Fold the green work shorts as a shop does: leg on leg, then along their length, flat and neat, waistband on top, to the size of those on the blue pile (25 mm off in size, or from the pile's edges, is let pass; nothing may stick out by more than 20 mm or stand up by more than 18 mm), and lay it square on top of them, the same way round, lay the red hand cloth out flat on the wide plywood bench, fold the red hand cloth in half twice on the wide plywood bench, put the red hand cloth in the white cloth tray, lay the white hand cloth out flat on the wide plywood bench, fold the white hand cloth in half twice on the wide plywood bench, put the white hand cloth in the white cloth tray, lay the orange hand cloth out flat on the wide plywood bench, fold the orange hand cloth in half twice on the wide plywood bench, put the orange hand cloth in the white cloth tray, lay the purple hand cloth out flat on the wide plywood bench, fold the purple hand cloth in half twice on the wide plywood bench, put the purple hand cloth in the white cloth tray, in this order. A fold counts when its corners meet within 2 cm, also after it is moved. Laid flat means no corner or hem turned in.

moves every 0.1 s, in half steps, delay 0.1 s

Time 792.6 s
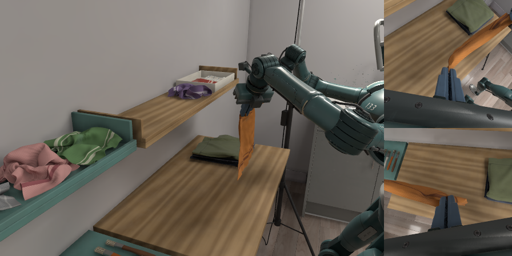C520 R565582553441581501501500600003e632576606 L543582502486581557597500524002e586562410

R500534500e500536500 L500534500e500534500
R501534501e501534501 L500534500e500534500
R500532500e500532500 L500530500e501534501
R500522500e500526497 L500522500e500530503
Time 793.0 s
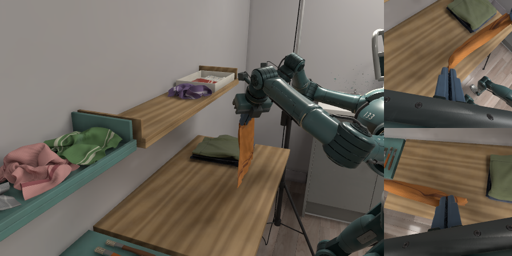C520 R565590553441581501501500600003e632584606 L543590502487581557597499524002e586570410

hold
hold
R500500500
hold
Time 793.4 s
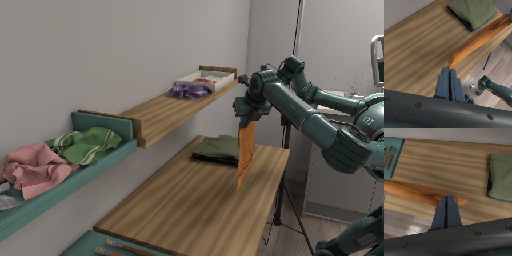C520 R565592553441581501501500600003e632587606 L543591502486581557597500524002e586573411

hold
hold
hold
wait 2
R494502505 L493502504501498501500
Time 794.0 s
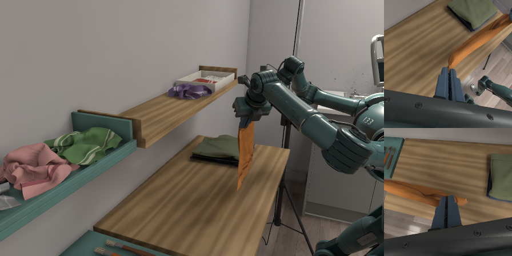C520 R565592553441581501501500600003e632588606 L543592502487581557597500524002e586573410

R485504514500502503500 L484504512504496502500
R472508526501502507500 L471508522506494500500
R462510536501504510500 L459510530508492503500
R456512538498504510500 L455512534510492505500
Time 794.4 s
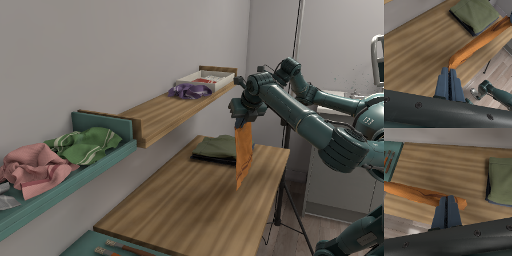C520 R560593557438579502502499600003e633589607 L538593505484579559596499527002e585574412

R455514537500504508500 L454514532510490505500
R456514538501504510500 L454516532510490505500
R458514537501504513500 L452516531510490505500
R456516535501504513500 L454516530511488503500
